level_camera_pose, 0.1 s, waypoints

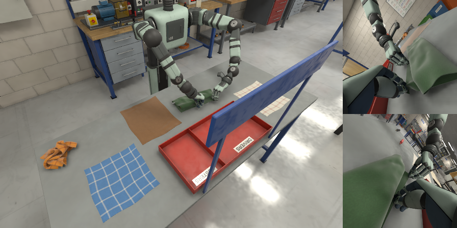R 156 756 812, 0 100 0, 93 0 38, 0, tips 13 41 104, 17 50 106, 3 36 104, -11 38 102. L 271 745 863, -22 95 -22, 67 31 67, 0, tips 13 -35 105, 16 -46 106, 2 -39 106, -10 -39 103. Base. Camera 770, -1 72 69, 100 1 0
R539689453500600500593500538000t500500500i500500500m500500500r500500500 L568686466478595478567531567000t500500500i500500500m500500500r500500500 B500500500

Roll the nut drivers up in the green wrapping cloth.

R538690453499600499593501538001t503526486i500481492m501495497 L568686466478595478567531567001t503472485i501518492m503508495
